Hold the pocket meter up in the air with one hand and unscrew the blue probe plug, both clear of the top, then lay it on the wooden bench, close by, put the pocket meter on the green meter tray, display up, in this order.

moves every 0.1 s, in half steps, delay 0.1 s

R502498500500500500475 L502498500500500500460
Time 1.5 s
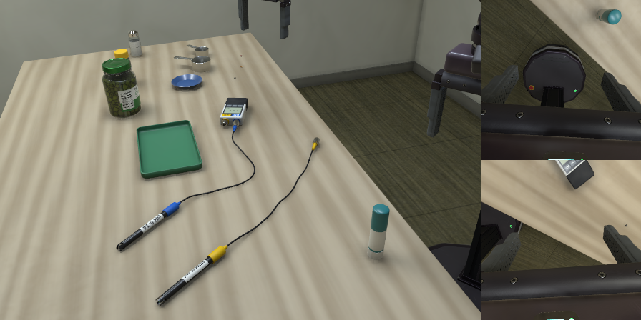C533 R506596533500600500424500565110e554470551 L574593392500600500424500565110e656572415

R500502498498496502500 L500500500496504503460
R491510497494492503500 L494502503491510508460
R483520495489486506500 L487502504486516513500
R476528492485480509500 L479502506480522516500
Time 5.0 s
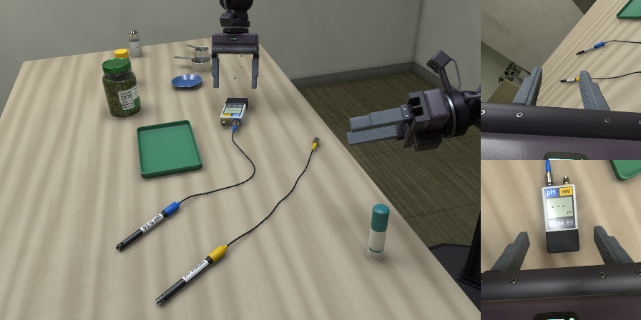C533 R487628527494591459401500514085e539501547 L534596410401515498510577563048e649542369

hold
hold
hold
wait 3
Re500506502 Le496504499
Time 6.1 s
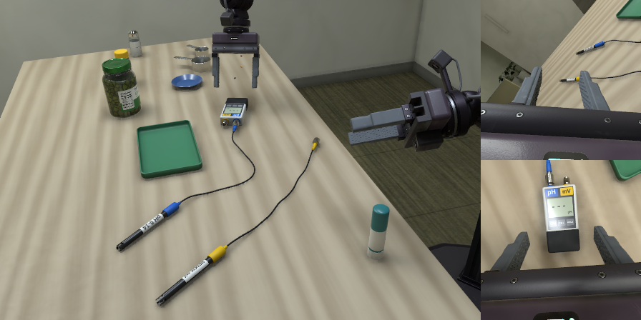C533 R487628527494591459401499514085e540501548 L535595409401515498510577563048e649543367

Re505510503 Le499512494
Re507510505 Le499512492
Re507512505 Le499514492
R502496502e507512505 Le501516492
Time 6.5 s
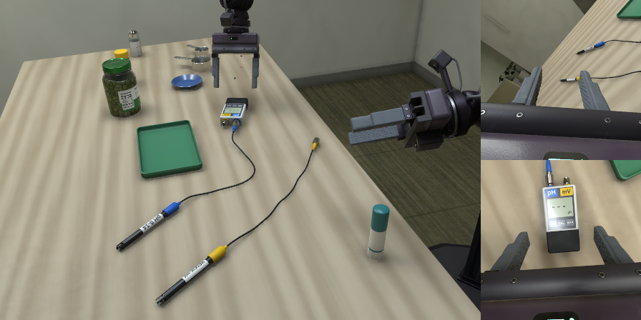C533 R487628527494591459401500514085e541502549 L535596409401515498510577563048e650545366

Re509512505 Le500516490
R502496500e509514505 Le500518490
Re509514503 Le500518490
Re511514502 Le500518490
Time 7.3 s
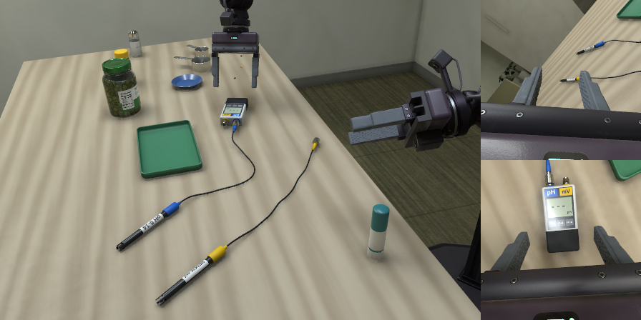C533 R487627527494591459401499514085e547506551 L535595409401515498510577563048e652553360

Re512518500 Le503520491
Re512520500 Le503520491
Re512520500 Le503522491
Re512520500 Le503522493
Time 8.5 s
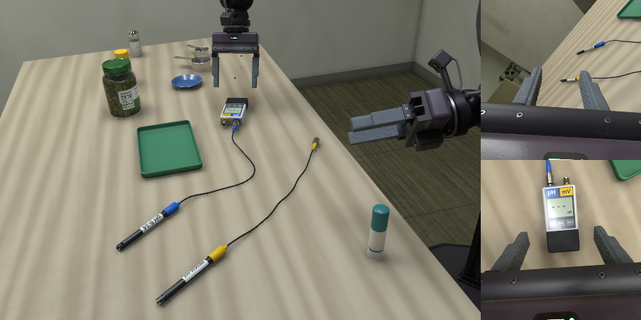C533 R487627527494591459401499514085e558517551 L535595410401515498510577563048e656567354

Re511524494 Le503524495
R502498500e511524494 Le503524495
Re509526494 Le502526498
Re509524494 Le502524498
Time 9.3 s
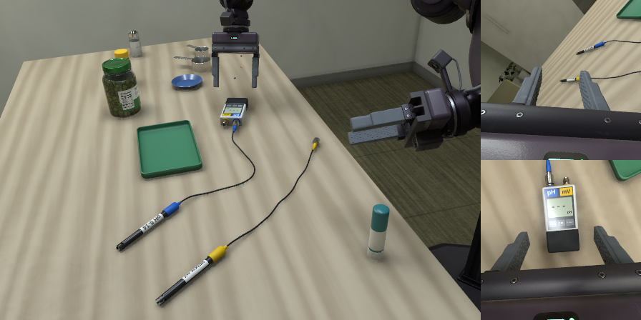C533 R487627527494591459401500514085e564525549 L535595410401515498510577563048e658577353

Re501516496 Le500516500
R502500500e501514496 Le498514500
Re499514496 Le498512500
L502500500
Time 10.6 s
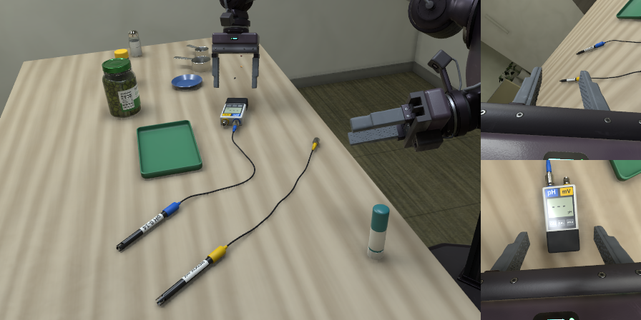C533 R487628527494591459401500514085e566530548 L535596409401515498510577563048e658581352

R503550508
R501552508
R503544508500500500500
R503530506
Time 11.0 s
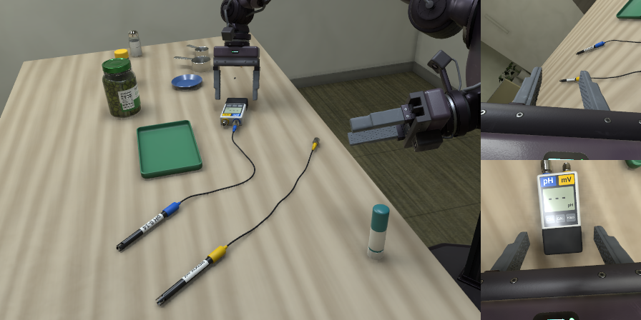C533 R487638529494591459401500514085e563534550 L534596410401515498510577563048e658582352

R502514502
hold
hold
R504498501500500500460
R504498501500500500460
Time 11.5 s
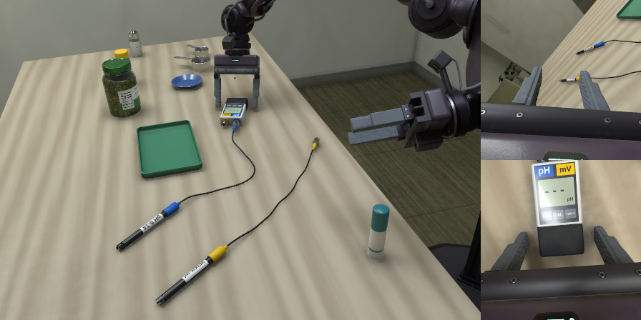C533 R487642529494591459401500514085e561536550 L535596409401515498510577563048e658582352

R502498500500500500460
hold
hold
R502498500500500500460
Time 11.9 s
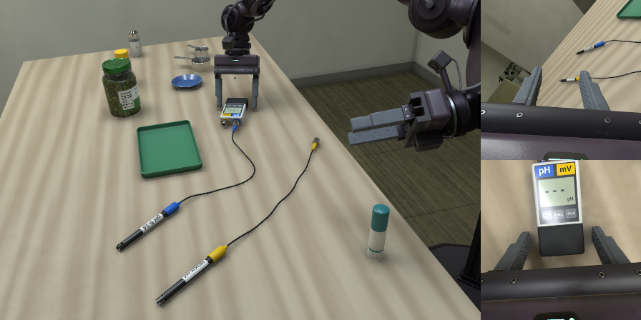C533 R487642529494591459401500514073e561536550 L535596409401515498510577563048e658582352

R502498500500500500460
R504498499500500500490
R504498499500500500490
R502498502500500500490
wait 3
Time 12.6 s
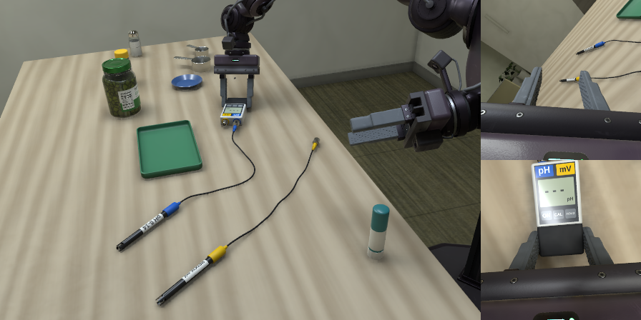C533 R487642529494591459401500514054e561536550 L535596409401515498510577563048e658582352

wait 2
R502478500 L501500504498504500500
R504456497500498500500 L499502508498508500500
R504436485498494500500 L497504509500510498500
R503430469494490501500 L494506513499514496500
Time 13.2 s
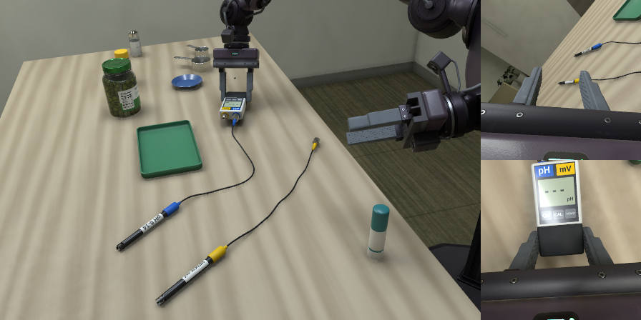C533 R487634528495591459401500512054e564533549 L534596411401516502514577562048e658581352

R499450445490480500500 L491506518499518496500
R497476423487470498500 L489508518499518496500
R497492413486468498500 L487510520499520494500
R497492413486468500500 L487508520499522494500
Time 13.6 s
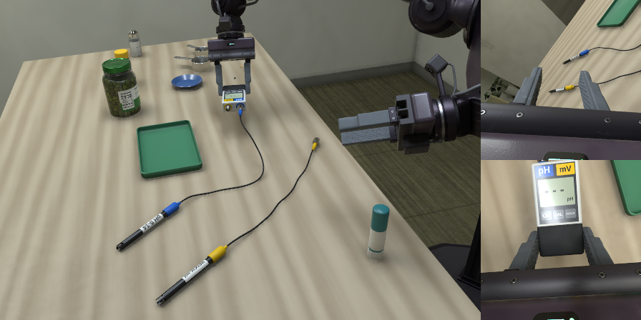C533 R486628513505587451400502493054e560532546 L530599415403520516525577559048e657581353

R499490415486468500500 L490506522499522494500
R501490415486468500500 L492508522497522494500
R499492415486468500500 L490510522497522494500
R500492417486470498500 L489510520499522494500e481492507
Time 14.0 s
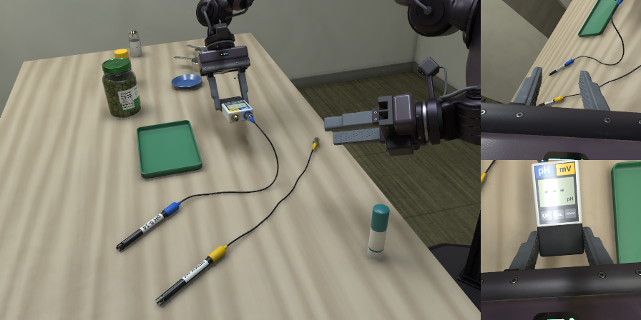C533 R486626494518582446405500468054e551535542 L527601420408524532538576552048e654580354

R500492417486470498500 L489508520499522494500e479486508
R500492417486468500500 L489508520499520496500
R502492416486468498500 L489508520499520496500
R500490419486470498500 L491506520499522494500
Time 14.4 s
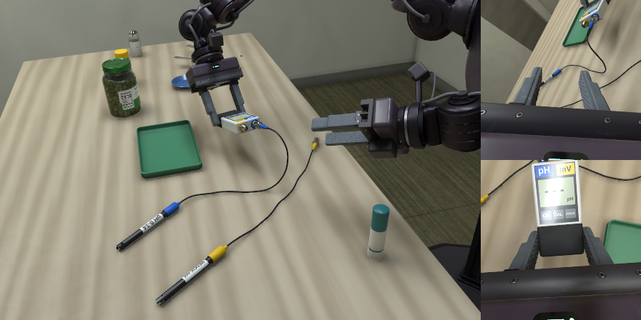C533 R485625475533576444416497446054e541539534 L524603424416528546549575545048e650578356

R500492429488474500500 L491508520497522494500
R502492441490478500500 L491508520497520496500
R502492455492482499500 L491506520499520496500
R503494471494488501500 L493506517499518494500
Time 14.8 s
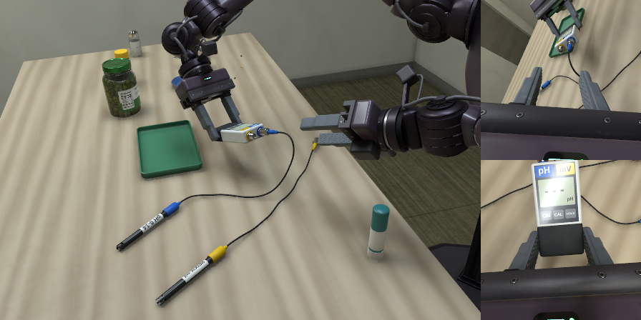C533 R485625462543572445426493433054e536542527 L522605428424531557557574536048e645577358

R504496487496496501500 L496504513499514496500
L500502510500510498500
L499502508500508498500
L499502506
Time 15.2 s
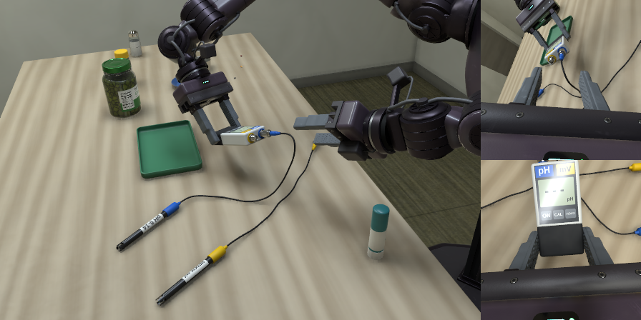C533 R485624460544571445428491431054e534544525 L520606431432534565563572529048e640576360

L502502502500502500500
hold
hold
hold
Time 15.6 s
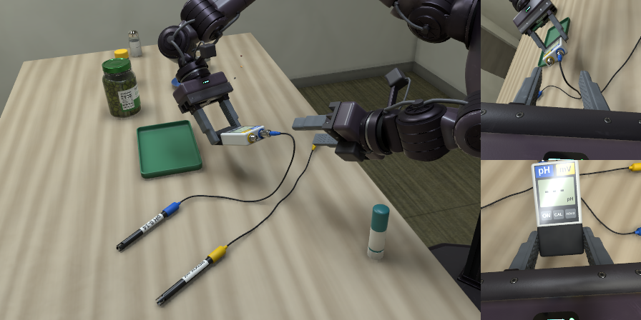C533 R485624460544571445428491431054e534544525 L520607431432534565564572528048e640577361

L502498502
hold
L502496502
R504494501 L502496502
hold
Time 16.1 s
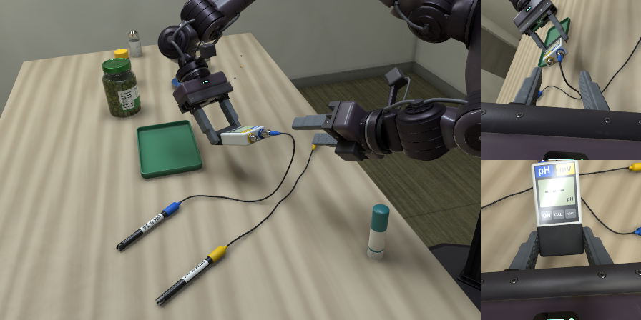C533 R485624460544571445428491431054e534544525 L520606431432534565564572529048e640577361

hold
hold
L488506512
L472514525
L467518532
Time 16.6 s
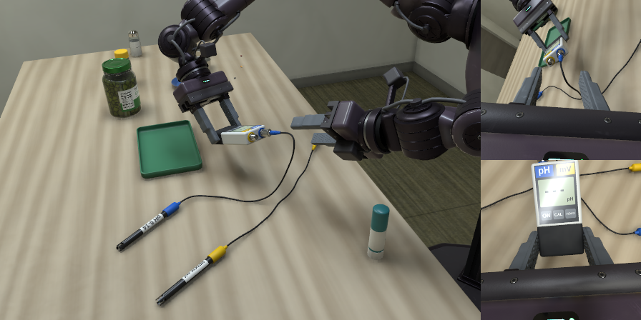C533 R485624460544571445428491431054e534543525 L518608433432534565564572528048e636578363

L467516530500500502473
L472514527
R504496499 L478512524495504505500e471502529
L483508521469516532500e472478525
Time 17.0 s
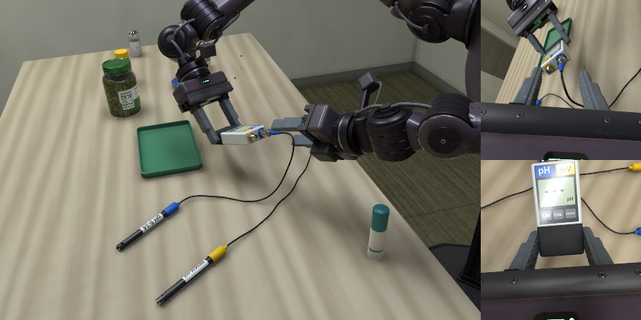C533 R485624460544571445428491431054e534543525 L511611439432534566563572528043e631580368

L487504517441528559500
L490502512429534571500
L493502507427536571500
L497502507427536571500
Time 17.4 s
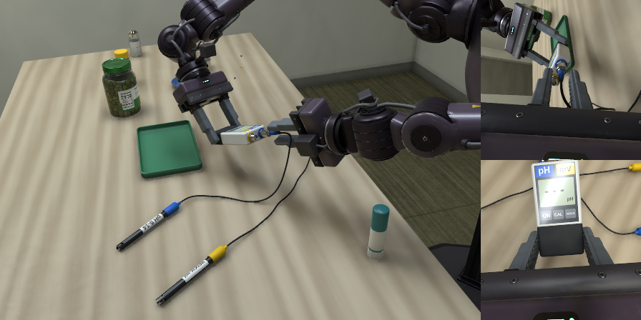C533 R485624460544571445428491431054e534543525 L506613443432534566527594479021e625571374

L497500507427536571500e484460527
L497500507427536571500
L497500507427538573500
L499500504427538573500e486484525
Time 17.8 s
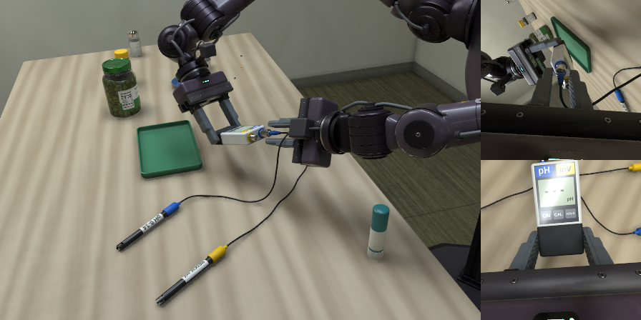C533 R485624460544571445428491431054e534543525 L505614444432534565467566432021e622563379

L499500504432534567500e489498516
L495502507459520542500
L495502509486506515479e489516508
Le492514503
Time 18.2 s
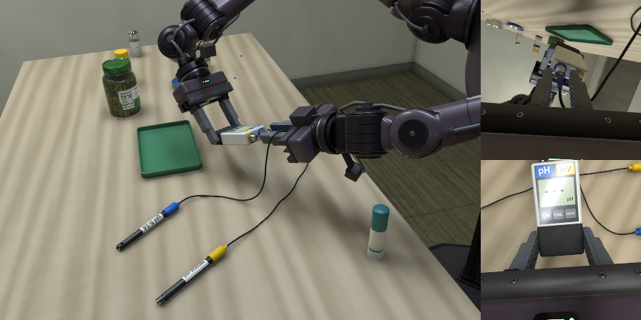C533 R485624460544571445428491431054e534543525 L504614445432534566436517425021e620562382

L502498502
hold
hold
hold
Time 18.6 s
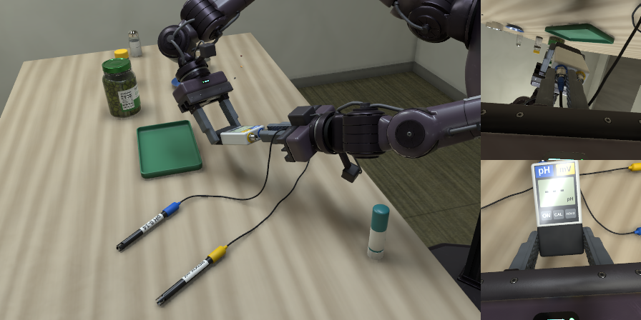C533 R485624460544571445428492431054e534543525 L503615446432534566436517425014e620563382

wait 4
L504498497
hold
hold
hold
L502498500531484470500
L504498499562468438500
R504496501498498500500 L504498497573464429500
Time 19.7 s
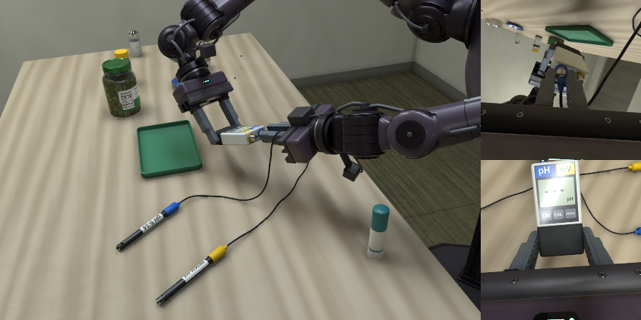C533 R485624460544571445428492431054e534543525 L503615446432533566446539425014e621567379

L504498497573464429500
L504498499573462429500
L504498499573462429500
R504496501 L504496499573464429500e502542500
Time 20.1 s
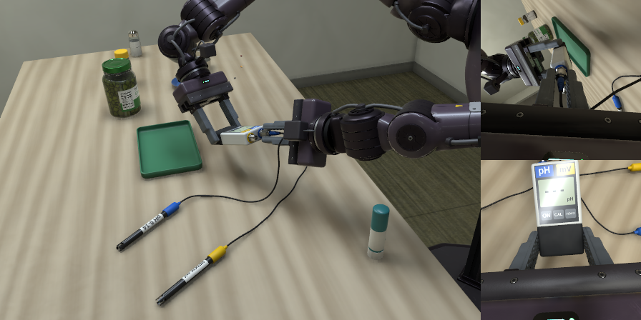C533 R485624460544571445428491431054e534544525 L503615446432534566494586450014e623575376

L504496497571464431500
L504496499571464431500
L504498499573464429500
L504496499573464429500
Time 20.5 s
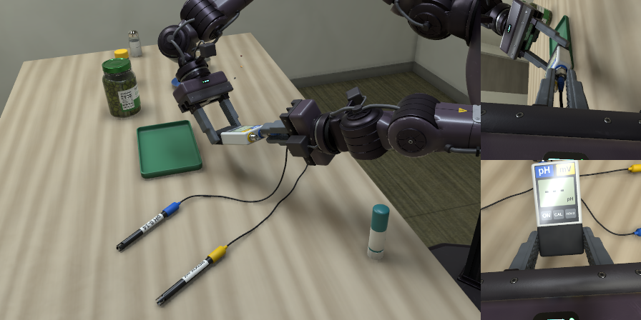C533 R485624459544571445428491431054e533543525 L504615446433534566556582515014e624587376

L504496499573464430500e498540511
L504496499573464430500
L504494497573464429500
L504494497573464429500
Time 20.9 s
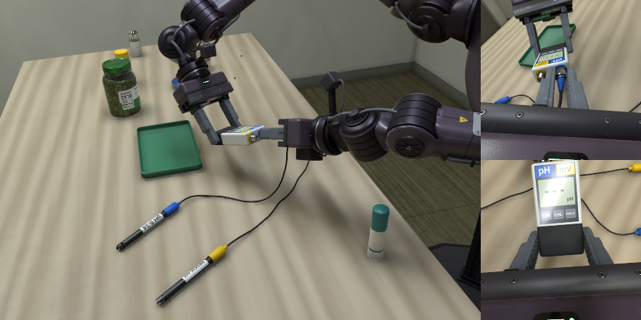C533 R485624460545570445428491431054e534544525 L504615446433534566574530561014e624594378

L504496499573464429500
L504496499573464430500
L504496497573462430500
L504496497573462429500e495528529
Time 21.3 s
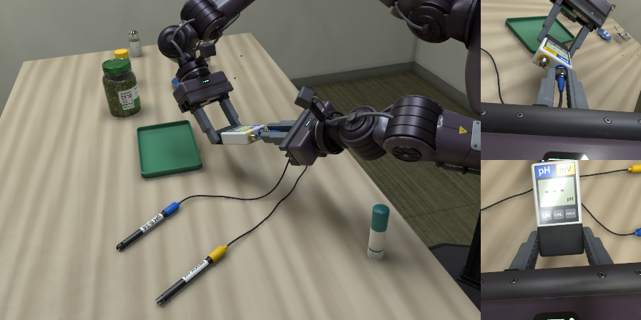C533 R485624459545570445428491431054e534544525 L504615446433534566549454574014e623604383

L504496497573464429500
L504496497573464430500
L504496497568466435500
L504496497542478460500
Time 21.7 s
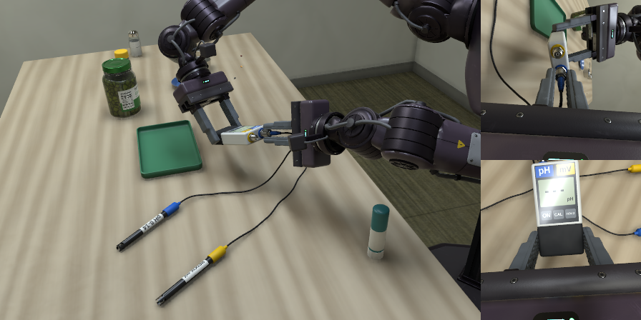C533 R485624459544570445428491431054e534544525 L504615445433534566492408539014e623611390

L504496497514492485500
hold
hold
L504494497498500502500
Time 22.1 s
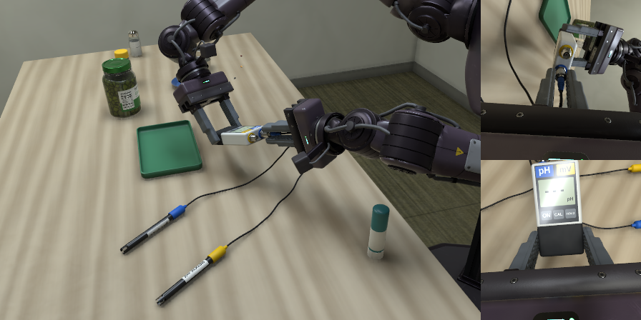C533 R485624459544571445428491431054e534544525 L504615445433534566471406519014e622613393

hold
hold
hold
hold
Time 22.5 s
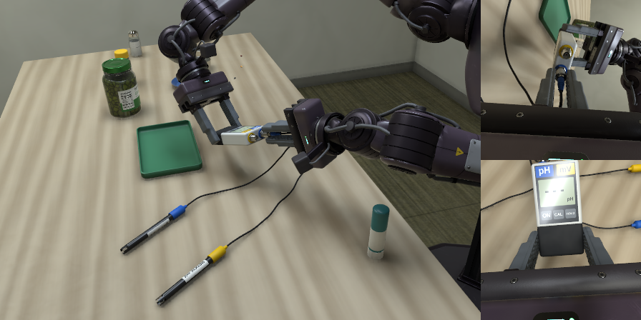C533 R485624459544571445428491431054e534544525 L504615445433534566471406519014e622613393

hold
L504494497498500502510
L504494497498500502506
hold
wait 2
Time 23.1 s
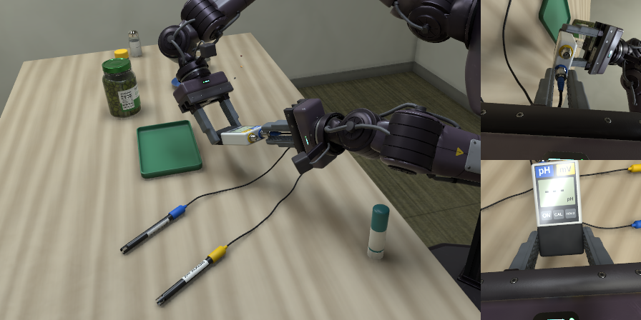C533 R485624460544571445428491431054e534544525 L504615445433534566471406519023e622613393

hold
L503498504486506515500
L502498502457522544500
L502496500434532566500e500468465
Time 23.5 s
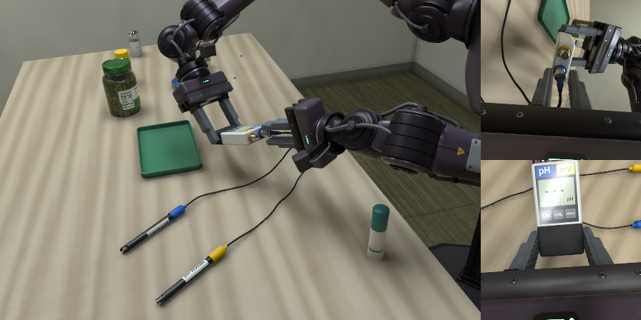C533 R485624460545571445429491431054e534543525 L504615445432533566481406528020e623612391

L504496499427536571500
L504498501427536571500
L504498501427536571500
L504498501427536571500
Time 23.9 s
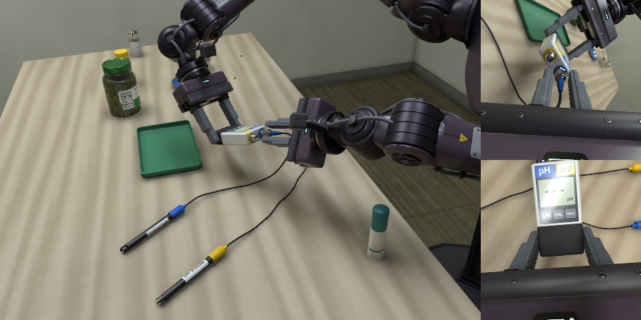C533 R485624460544571445429491431054e534543525 L504614445432533566533434567020e623606385

L504498499427536571500
L504498499427536571500e498454478
L504498499427536571500
L504498501427538571500
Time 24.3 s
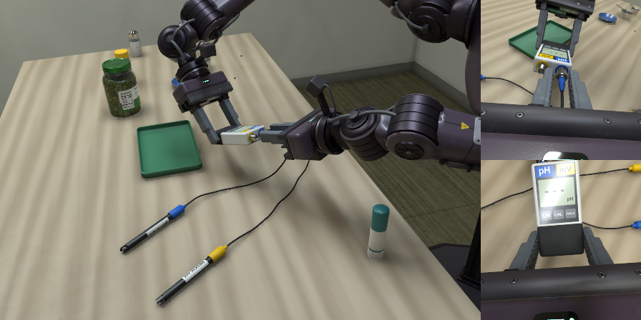C533 R485624460544571445429491431054e534543525 L504614445432534566573515567020e624595378

L502498500427536571500
L502498500427536573500
L504498501427536571500
L504498501427536571500e494452499
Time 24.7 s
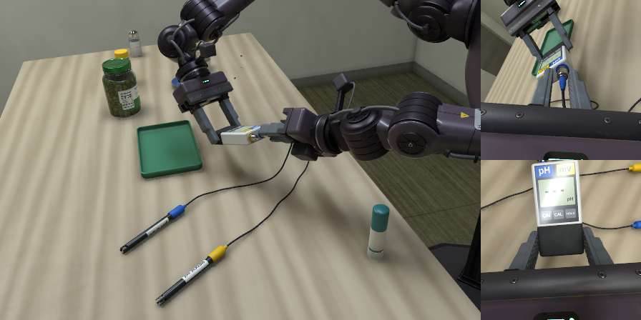C533 R485624460544571445428491431054e534543525 L504614445433534566558579519020e624586375

L502498500427536571500
L502498500427536573500
L502500502427536571500
L502500502427536571500e489452516
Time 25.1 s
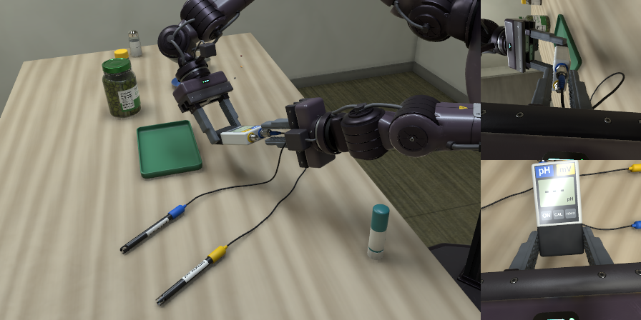C533 R485624460544571445428491431054e534543525 L504614445432534565513593466020e623578375

L502498502427538571500
L502498502427538571500
L502498502429536571500
L504498499443528559500
